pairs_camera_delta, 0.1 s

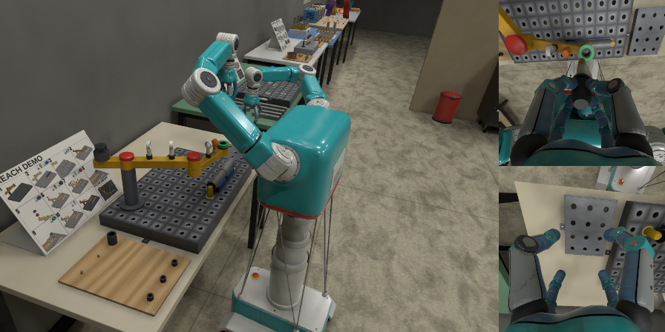R 3 -241 1785, -8 86 50, -85 20 -49, 80, tips 0 -47 123, 47 0 123, 0 47 123, -47 0 123. L -93 -255 1385, -7 87 50, -40 -48 78, 22, tips 0 16 123, 17 0 123, 0 -19 123, -18 0 123. Base. Camera 868, 7 -86 -50

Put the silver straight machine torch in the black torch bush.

R: position x=+0 y=+0 z=+0 grip=-1 index index_x=+1 index_y=+0 index_z=+0 middle middle_x=+0 middle_y=+0 middle_z=+0 ring ring_x=+0 ring_y=+0 ring_z=+0 | L: position x=-5 y=+8 z=+24 rotation rx=+0.4 ry=+0.0 rz=+0.1 grip=-15 thumb thumb_x=+0 thumb_y=-17 thumb_z=-10 index index_x=-25 index_y=-2 index_z=-15 middle middle_x=-2 middle_y=+25 middle_z=-15 ring ring_x=+22 ring_y=-2 ring_z=-11 | base forward=+0 left=+0 turn_left=+0.0
